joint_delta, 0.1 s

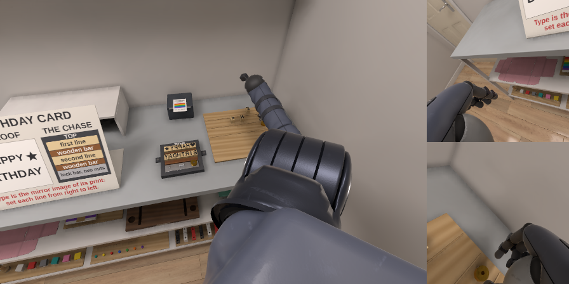R joints -8 45 44 74 1 -93 78, 224 -779 61, 1 0 -100, -57 -82 -1, 21, tips 15 21 125, 15 72 125, 6 43 74, -10 41 66, -22 39 59. L joints 57 46 -70 95 38 -62 54, 611 228 99, 0 0 -100, -100 0 0, 96, tips 15 12 123, 21 -106 124, 4 -106 125, -13 -107 122, -28 -104 102. Torso joints 795. Base. Head -60 48. Camera 89 -68 655, 33 -58 -75, -87 -50 0

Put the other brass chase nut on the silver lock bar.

R504497494487496513503500t500500500i499500500m500500500r500500500l500500500 B500500500 E500500
